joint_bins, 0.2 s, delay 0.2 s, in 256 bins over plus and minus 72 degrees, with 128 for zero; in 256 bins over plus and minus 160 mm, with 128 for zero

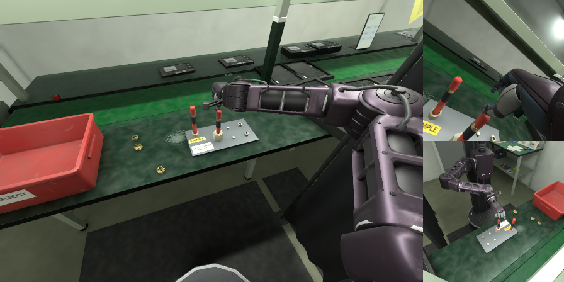R joints 98 42 -102 103 33 -55 85, 624 -109 938, 41 11 -90, 91 1 42, 19, tips 12 18 105, 13 61 106, 5 37 62, -8 34 55, -18 32 50. Torso joints 549. Camera 123 -21 1274, 68 -10 -72, -15 -99 -1

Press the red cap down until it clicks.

128 129 128 128 126 130 126 61 128 128 128 128 128 128 128 128 128 128 128 128 128 128 128 128
